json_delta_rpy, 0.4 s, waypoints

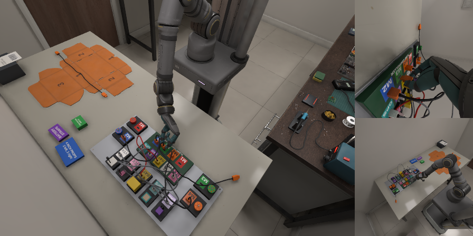R 518 206 56, 71 8 -70, -6 100 6, 5, tips 16 26 104, 13 51 106, 6 37 53. Base. Camera 748 437 696, -45 -36 -82, -67 74 5

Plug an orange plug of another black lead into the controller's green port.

{"arm": {"position": {"x": 0.0, "y": 0.0, "z": 0.1}, "grip": 0.00, "thumb": {"thumb_x": 0.1, "thumb_y": 9.7, "thumb_z": -2.9}, "index": {"index_x": 1.5, "index_y": -10.3, "index_z": -3.2}, "middle": {"middle_x": 0.0, "middle_y": 0.1, "middle_z": 0.0}}, "base": {"forward": 0.0, "left": -0.2, "turn_left": 0.0}}
